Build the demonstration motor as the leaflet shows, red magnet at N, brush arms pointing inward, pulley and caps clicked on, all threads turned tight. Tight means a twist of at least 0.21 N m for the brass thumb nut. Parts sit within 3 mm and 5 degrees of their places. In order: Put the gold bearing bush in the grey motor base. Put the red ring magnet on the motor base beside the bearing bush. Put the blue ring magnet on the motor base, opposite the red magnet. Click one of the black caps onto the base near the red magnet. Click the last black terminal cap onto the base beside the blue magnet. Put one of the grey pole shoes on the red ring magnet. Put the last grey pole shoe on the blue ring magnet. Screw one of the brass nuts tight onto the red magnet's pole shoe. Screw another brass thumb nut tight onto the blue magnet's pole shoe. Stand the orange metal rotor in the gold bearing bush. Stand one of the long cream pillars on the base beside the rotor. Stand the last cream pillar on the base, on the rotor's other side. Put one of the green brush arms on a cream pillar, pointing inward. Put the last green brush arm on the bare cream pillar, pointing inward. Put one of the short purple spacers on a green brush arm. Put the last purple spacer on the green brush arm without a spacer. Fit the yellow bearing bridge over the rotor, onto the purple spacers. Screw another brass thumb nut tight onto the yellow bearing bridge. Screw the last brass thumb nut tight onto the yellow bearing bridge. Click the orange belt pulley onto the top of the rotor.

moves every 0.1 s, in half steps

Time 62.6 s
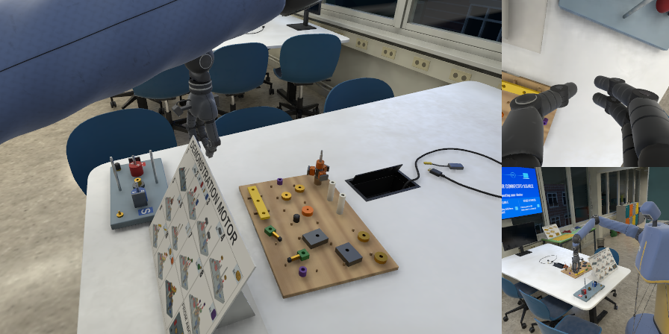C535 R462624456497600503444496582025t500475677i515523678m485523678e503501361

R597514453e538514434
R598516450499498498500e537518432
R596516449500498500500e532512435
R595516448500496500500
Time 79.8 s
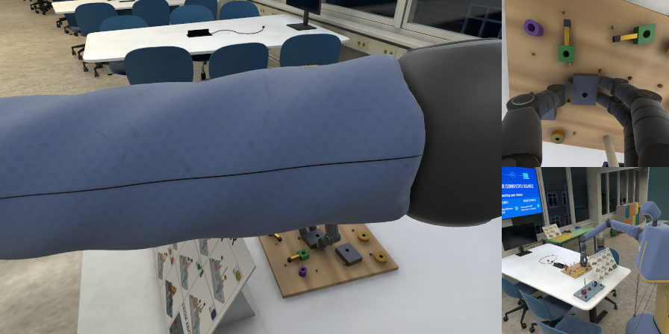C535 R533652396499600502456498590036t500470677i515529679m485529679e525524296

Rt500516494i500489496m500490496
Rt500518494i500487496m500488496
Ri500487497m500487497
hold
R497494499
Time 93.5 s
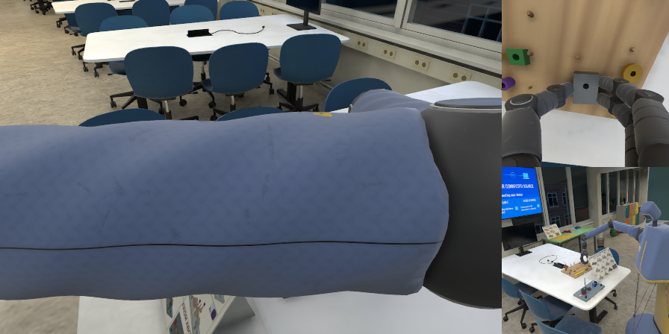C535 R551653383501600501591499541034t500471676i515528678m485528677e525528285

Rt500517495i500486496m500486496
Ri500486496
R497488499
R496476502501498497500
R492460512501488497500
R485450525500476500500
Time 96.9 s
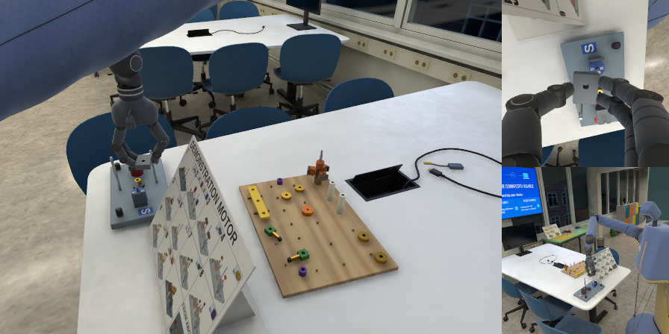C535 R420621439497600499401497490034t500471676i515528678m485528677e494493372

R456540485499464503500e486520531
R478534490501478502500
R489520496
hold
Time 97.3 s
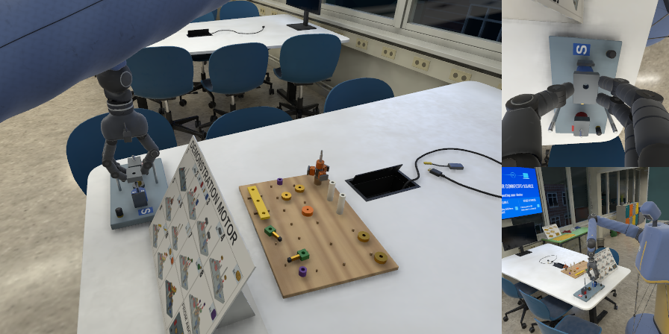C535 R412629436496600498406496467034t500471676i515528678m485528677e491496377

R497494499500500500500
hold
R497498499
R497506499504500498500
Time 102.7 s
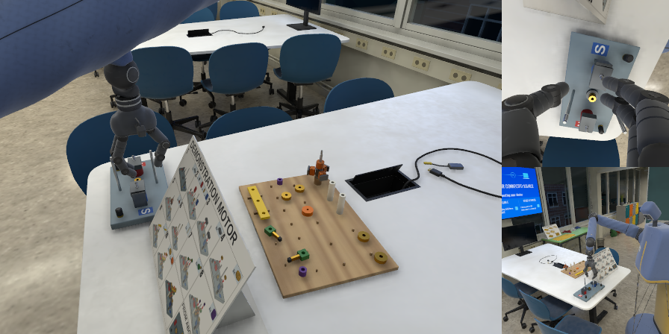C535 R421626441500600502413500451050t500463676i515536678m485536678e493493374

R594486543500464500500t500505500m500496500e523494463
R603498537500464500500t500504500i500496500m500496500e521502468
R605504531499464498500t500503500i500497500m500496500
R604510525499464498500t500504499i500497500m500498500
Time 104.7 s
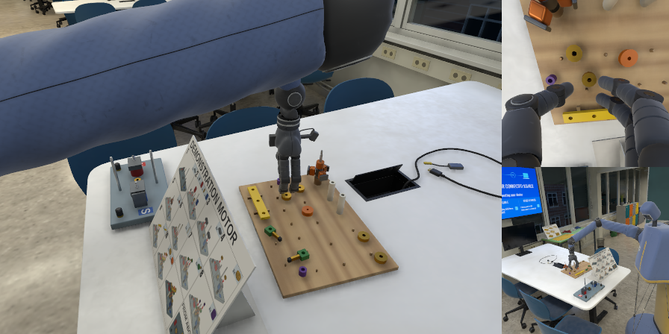C535 R518644441500600496513497401037t500470677i515529678m485529678e514513344

hold
hold
hold
R498510496
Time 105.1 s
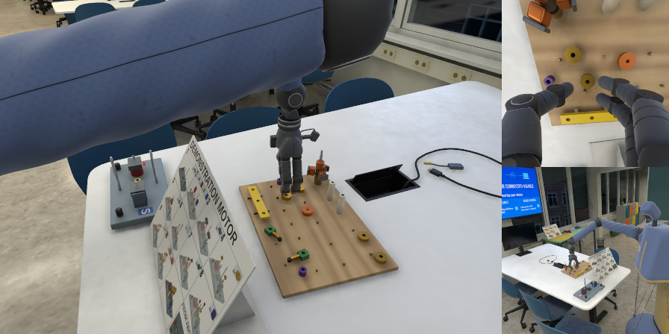C535 R519644441500600496514496401037t500470677i515529678m485529678e515513344

R499522494
R500532496
R499534498t500505500i500496500m500497501
R497528499t500513500i500488500m500489501
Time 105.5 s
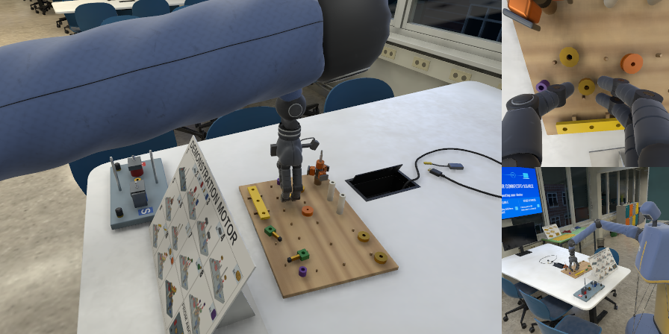C535 R519651440500600496514496401033t500472677i515527678m485528678e515516345

R497518499t500513500i500488500m500489500
R497506499t500502499i500499499m500498499
Rt500503498i500498498m500498498
Rt500509496i500493497m500494497
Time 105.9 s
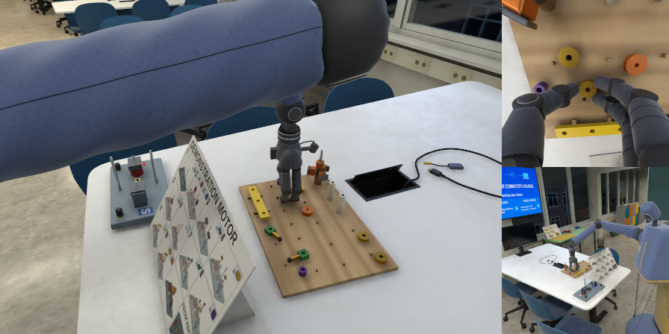C535 R519653440500600497514497401020t500479676i515522677m485522677e515518345

Rt500514494i500489496m500489496
Rt500513495
Rt500513495i500489496m500491497
Ri500489497
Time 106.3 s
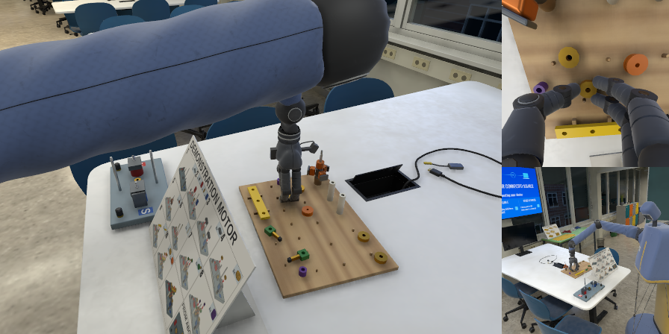C535 R519653440500600497514497401017t500481675i515521677m485520677e515518345

R497488499
R497476499
R491462504500494500500
R480454514500486500500
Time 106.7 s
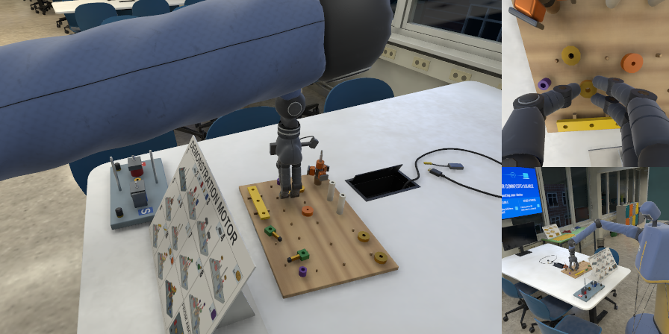C535 R518648441500600497517497401017t500481675i515521678m485520677e515516344

R461452529500476500500e483472530
R442452542500470500500e475470547
R422456551499466498500e469468556
R413460555499464498500
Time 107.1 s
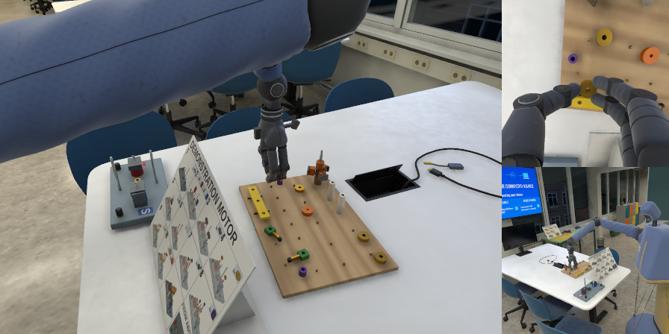C535 R505640450502600497538497408017t500481675i515521678m485520677e511509351

R402464556500464500500
R398470551498464501500
R395472548498464501500
R391472546500466500500
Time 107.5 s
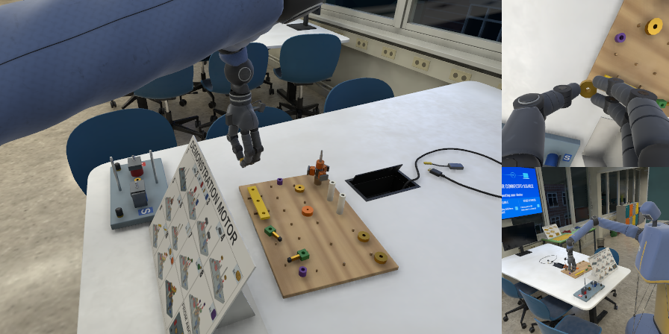C535 R485634461502600497561496421017t500481675i515521678m485520677e503504364

R390476539501466502500e461480553
R391478535501466502500
R389480531500466500500
R386484526500466500500
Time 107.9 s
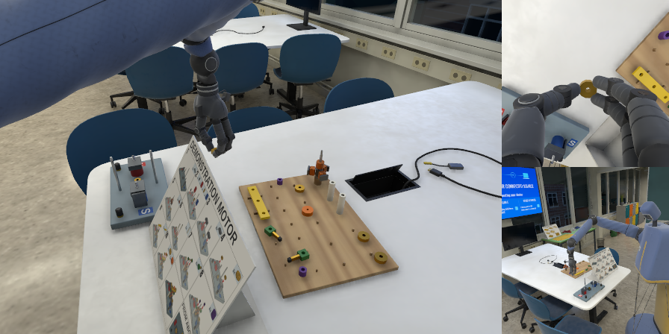C535 R462630468503600498579496438017t500481675i515521678m485520677e494499375

R383484523501466502500
R383484518501466502500
R383484514500466500500e450484549
R383486510500466500500e447482548
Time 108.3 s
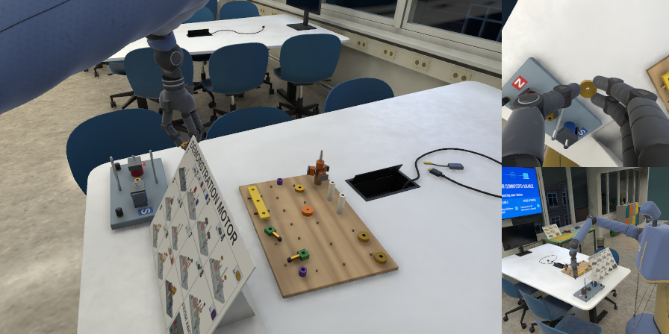C535 R438627472503600499591497460017t500481675i515521678m485520677e484495385

R381488504500466500500
R385492498500466500500
R385496493501464502500
R386498491501462502500
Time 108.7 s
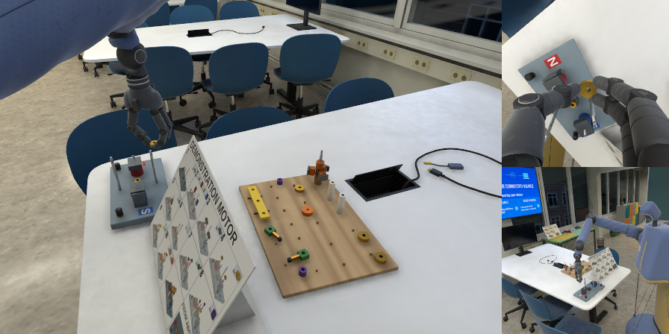C535 R414626472503600500599497484017t500481675i515521678m485520677e473492395

R404502487500466500500
R423506487500472500500
R448510487498478501500t500512496i500488496m500492498
R467512491499486503500e484504514
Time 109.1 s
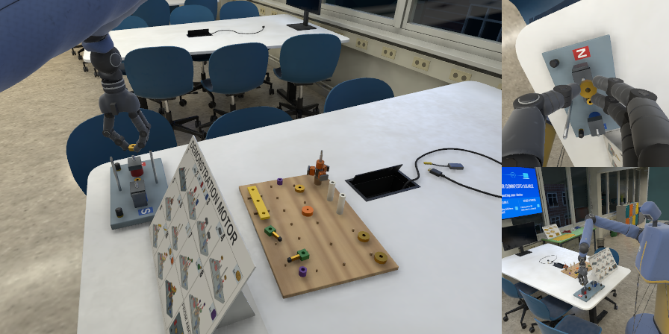C535 R400628469504600500600497504017t500481675i515520677m485520677e465491401

R485508496501494502500e493506508
hold
Rt500510496i500490496m500493498
R497496499t500507498i500492497m500495499
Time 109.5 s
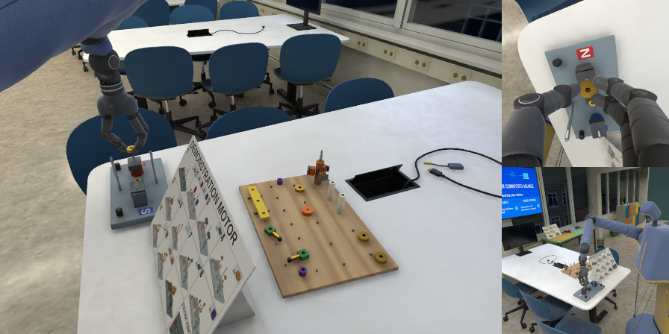C535 R399629469503600500600497505017t500481676i515520677m485520677e465491401

R497498499
R497510499
R498520501500498500500t500508497
R498518501
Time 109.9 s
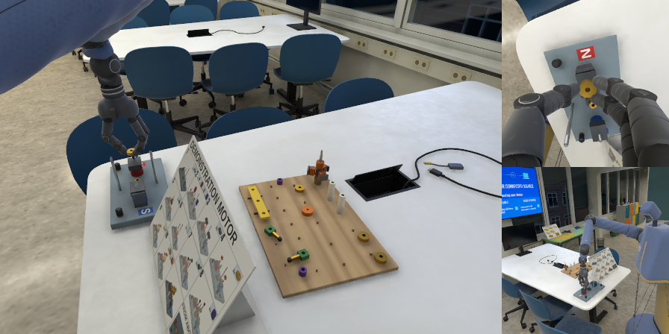C535 R399632469503600500600497506017t500480676i515520677m485520678e465493402

R498508501
R497504499
R497504499
R497504499
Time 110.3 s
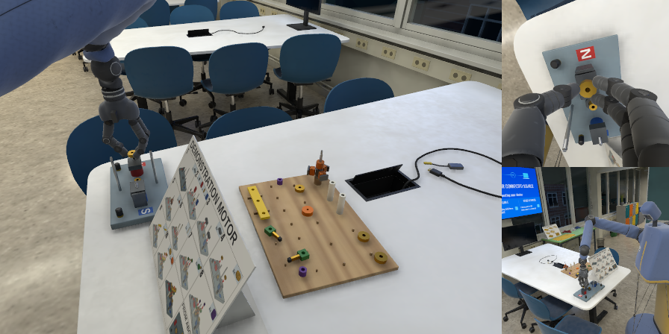C535 R399634469503600500600497506017t500480676i515520677m485520678e465494403

hold
hold
hold
R500508500499500503500t500511495i500490496m500493497
R501516502498506505500t500512495i500489496m500492497
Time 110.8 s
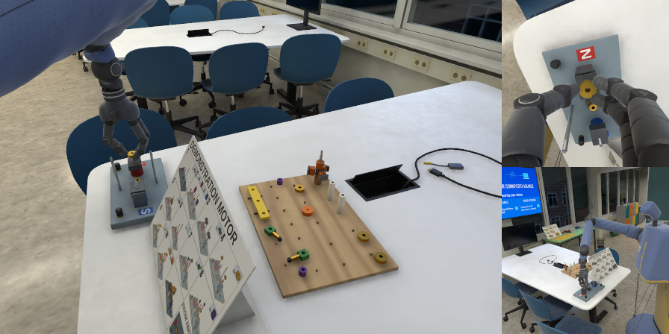C535 R399634469502600500600498506017t500480676i515520677m485520678e465495403

R501512502500540504500t500513495i500488496m500491497
R499502503502576504500
R499500503501594502500t500515494i500487496m500490497
R499500503500598500500t500518493i500486495m500489497e515534500
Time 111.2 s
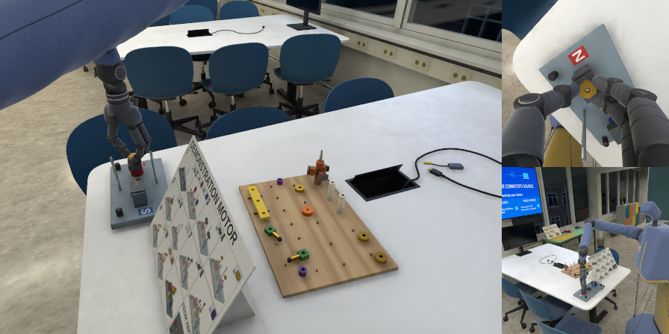C535 R399636470499600500593501463016t500480676i515519677m485519677e470502402

R499498503500598500500t500520492i500485495m500487496
R499498503500598500500
R501500502500600500500t500519492
R502500499500598500500i500484494
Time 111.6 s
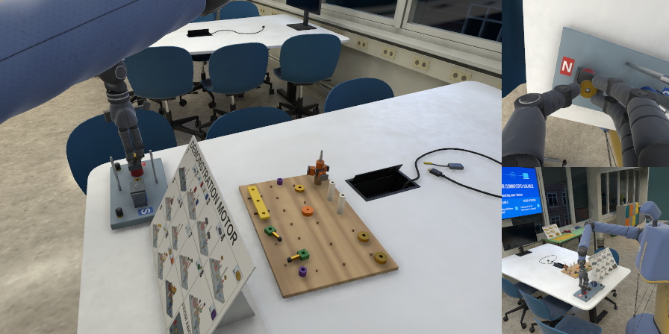C535 R400636470499600500546500411016t500481676i515520677m485519677e472509402

R502500499500596500500e511532499
R500500500500596500500
R500498500500598500500
R501498497500598500500
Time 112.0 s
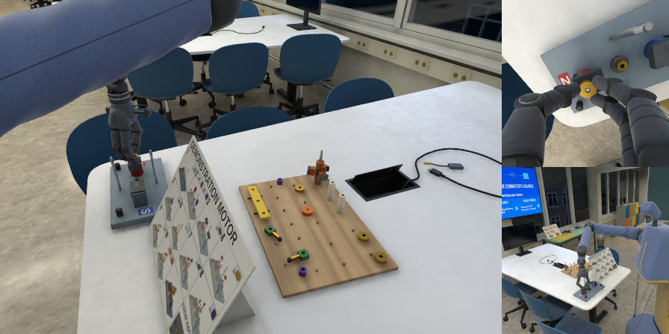C535 R400636471499600500478499403016t500481676i515519677m485519677e475515401

R501500497500596500500e510530498
R499500498500596500500
R498498496500594500500
R498498496500592500500e504512498
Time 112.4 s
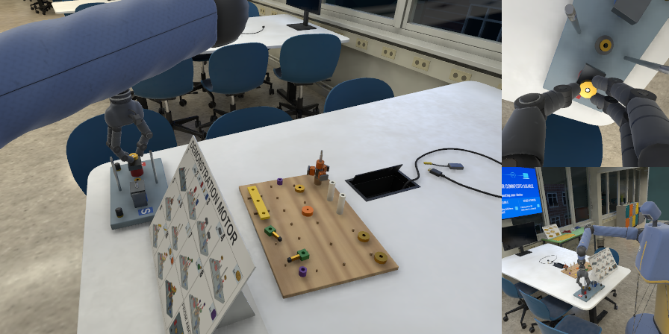C535 R401636470499600500421499439016t500481676i515519677m485519677e477521400

R498498496500588500500e497486499
R498498496499586498500
R497498497500590500500e501516502
R497498497500594500500
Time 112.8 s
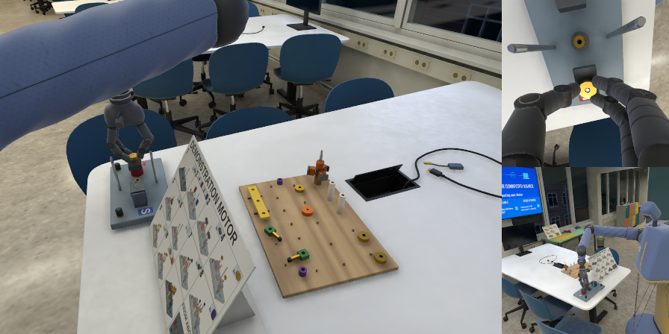C535 R401636470500600500400500499016t500481676i515519677m485519677e477521400

R497498497500594500500e500496500
R497498497500592500500e495488503
R497498497500590500500
R495498498500592500500e504524500
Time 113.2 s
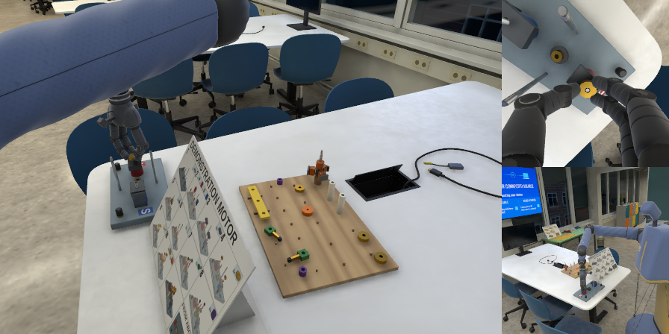C535 R401636469500600500421500562016t500481676i515519677m485519677e478521400

R495498498500594500500t500511496i500491497m500493498e500498500
R496498500500592500500t500501500i500499500m500499500e493484503
R496498500500590500500t500499500i500501500m500501500
R496500500500592500500t500498500i500503500m500503500e504520500
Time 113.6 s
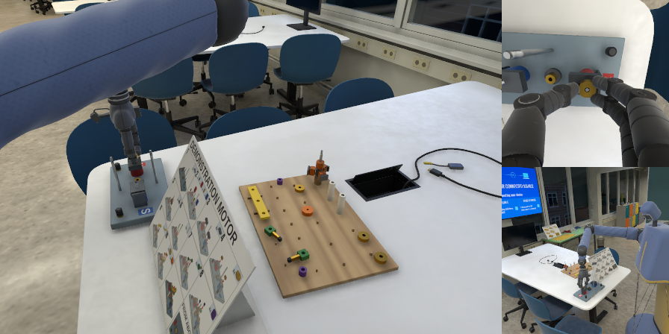C535 R400636469500600500477500597019t500479677i515520677m485520678e477521400

R497500499501582502500t500497499i500504500m500504500
R497496499500550500500i500504500m500504500
R497498499500518500500t500498500i500503500
Rt500499500
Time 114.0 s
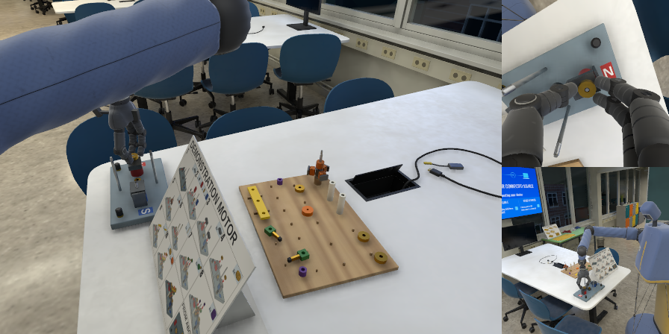C535 R400636469500600500516500599026t500476676i515524677m485524678e478524400

R497498499t500498500
R497498499500486500500t500498500m500501500
R497496499500452500500t500498500
R499496498500420500500e496478500
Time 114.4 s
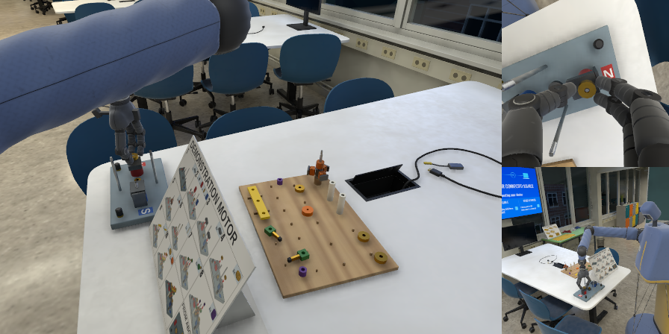C535 R400636469499600500501500600029t500474676i515525677m485525678e478523400

R500496500499404498500
R500496500501402497500
R498498501500402500500e494474501
R500498500500402500500
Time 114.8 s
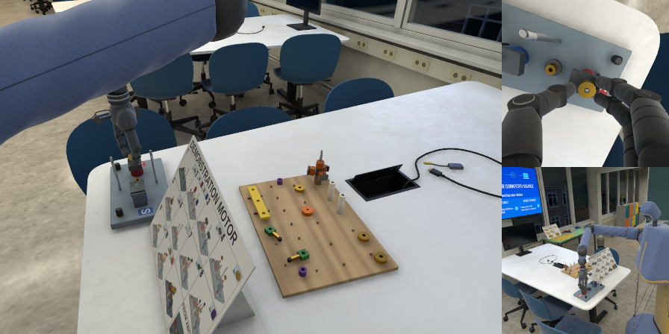C535 R401636469500600500436500577030t500473676i515525677m485526678e476517400

R499496503500402500500
R498498501500402500500e488474503
R499498503500402500500
R499496503502400499500
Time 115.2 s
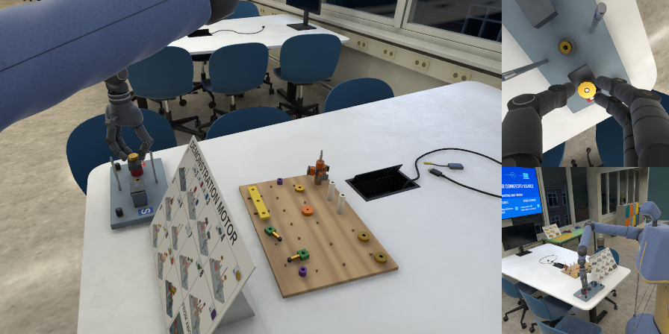C535 R401636470499600500401499516030t500473676i515525677m485526678e474510401

R496498502502402499500e485474505
R496498502501402497500
R496496502499402498500
R496498502500402500500e484470503
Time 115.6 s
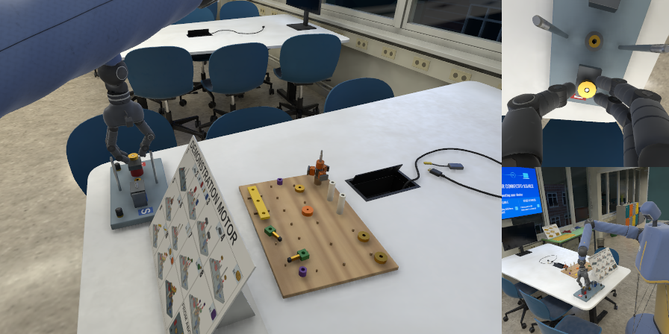C535 R401636470500600500415500447030t500473676i515525677m485526678e471504402

R496496502500402500500
R496498500500402500500
R496496500500402500500e479468503
R495498498502402499500
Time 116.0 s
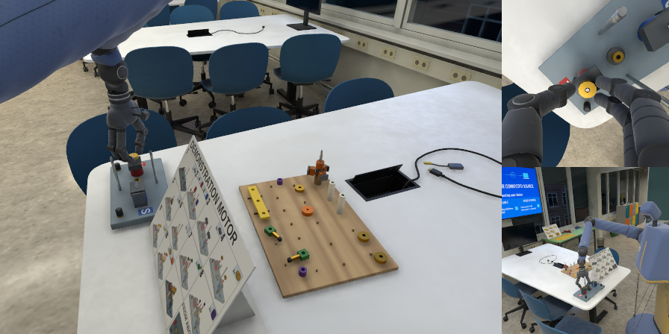C535 R400636470499600499470499405030t500473676i515525677m485526678e466497402

R496496500502402499500
R495498498500402500500e476468505
R496496500500402500500
R495498498499400498500
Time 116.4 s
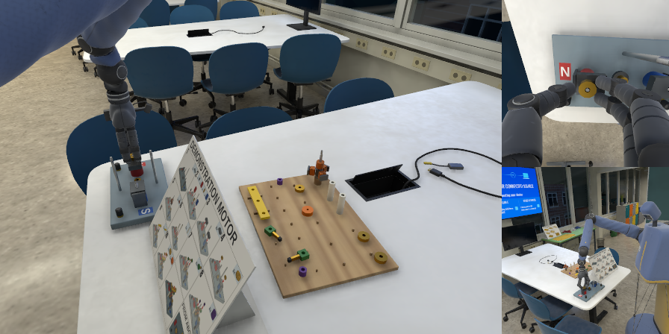C535 R400636470499600500540500408030t500473676i515525677m485526678e461489403

R497498497502402499500
R497498497500404500500e472466502
R498496496500404500500
R497496497500402500500
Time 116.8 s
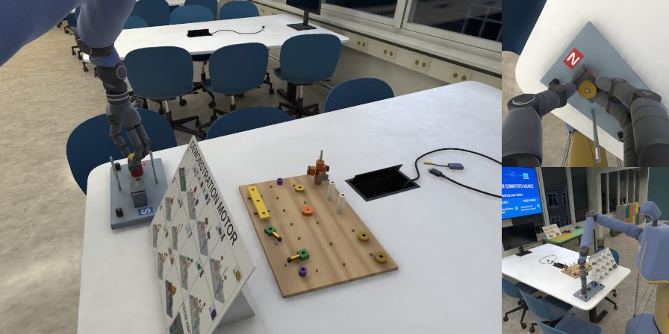C535 R399636470500600500590500457030t500473676i515525677m485526678e455481403

R497498497502402499500
R497498497500402500500
R498498496500402500500e460468505
R498498496500408500500t500504500i500496500m500495500e470476503
